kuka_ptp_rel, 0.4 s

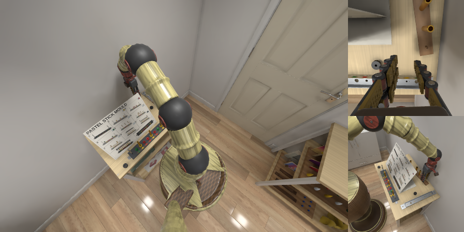R joints 13 37 23 71 0 50 -105, 704 -155 949, -2 1 -100, 100 4 -2, 32. Torso joints 280. Base. Camera 26 138 1755, 33 -38 -86, -75 -67 0

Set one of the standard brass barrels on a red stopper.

PTP_REL {A1 -5.18, A2 6.77, A3 -2.09, A4 -6.83, A5 -0.52, A6 2.28, A7 6.60}
